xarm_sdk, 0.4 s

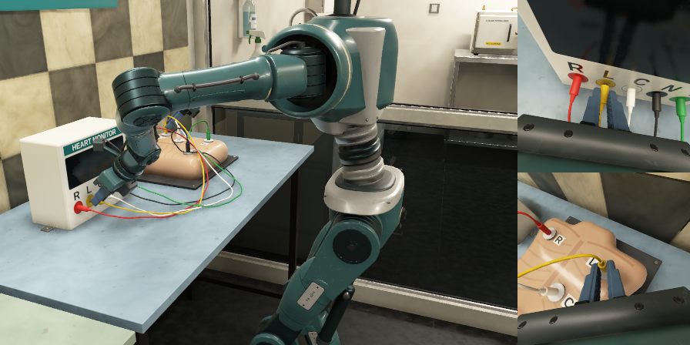R 668 -256 114, 50 53 -69, 71 -70 -2, 11. L 557 254 59, 70 1 -71, 1 -100 -1, 12. Base. Camera -223 1132 538, 35 -87 -35, -93 -37 1
right.set_servo_cartesian([667.6, -256.1, 113.9, -178.4, -46.7, 44.0])
right.set_gripper_position(87)
left.set_servo_cartesian([556.9, 253.7, 59.5, -179.5, -44.7, 0.1])
left.set_gripper_position(89)
base.move(0.0, 0.0, 0.0)

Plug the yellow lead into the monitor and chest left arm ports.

right.set_servo_cartesian([666.3, -256.0, 92.3, -177.9, -45.9, 43.9])
right.set_gripper_position(0)
left.set_servo_cartesian([578.2, 255.0, 60.3, -179.6, -45.0, 0.7])
left.set_gripper_position(0)
base.move(-0.2, 0.0, 0.0)
